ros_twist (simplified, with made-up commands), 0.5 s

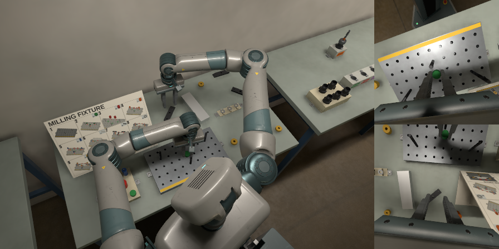R 601 -301 158, 0 0 -100, 33 94 0, 42. L 377 -224 61, 0 0 -100, 43 90 0, 27. Base. Camera -5 166 1136, 39 -39 -83, -66 -75 4

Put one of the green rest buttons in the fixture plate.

right_twist: {linear: {x: 0.000, y: 0.000, z: 0.000}, angular: {x: 0.00, y: 0.00, z: 0.00}}
right_gripper: {position: 0.042}
left_twist: {linear: {x: -0.001, y: 0.000, z: -0.034}, angular: {x: 0.00, y: 0.00, z: 0.00}}
left_gripper: {position: 0.017}
cmd_vel: {linear: {x: 0.000, y: 0.000}, angular: {z: 0.000}}
